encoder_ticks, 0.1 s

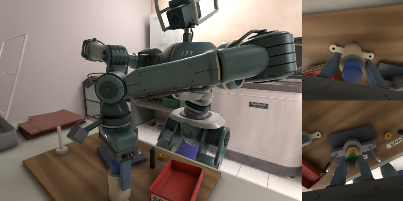R joints 103 14 -99 95 -78 83 -88, 424 7 936, 1 1 -100, -22 -98 -1, 26. L joints 95 30 -105 82 -83 79 -142, 526 149 867, -1 0 -100, -22 -97 0, 58. Torso joints 336. Base. Camera 714 437 1125, -70 -68 -23, -70 72 0
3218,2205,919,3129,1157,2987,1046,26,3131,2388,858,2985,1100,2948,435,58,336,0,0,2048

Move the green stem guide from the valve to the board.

3242,2207,941,3120,1182,3015,1038,0,3131,2388,858,2985,1100,2948,435,58,336,0,0,2048
